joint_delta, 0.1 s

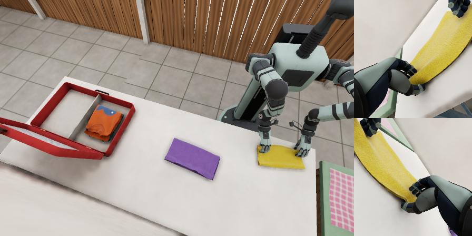R joints 118 -1 28 130 40 59 21, 445 -95 19, 25 5 -97, 96 13 25, 35, tips 13 15 104, 18 63 105, 3 62 105, -11 63 102. L joints 111 10 39 129 55 60 19, 446 100 19, 26 -3 -97, -96 10 -26, 35, tips 13 -15 105, 18 -63 105, 3 -62 105, -11 -63 103. Torso joints 687. Base. Camera 886 -561 1082, -48 -6 -87, -12 99 0

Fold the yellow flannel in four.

R496497502505516507517492t500504500i500495500m500495500r500495500 L495496501504516506519491t500495500i500505500m500505500r500506500 B500500500
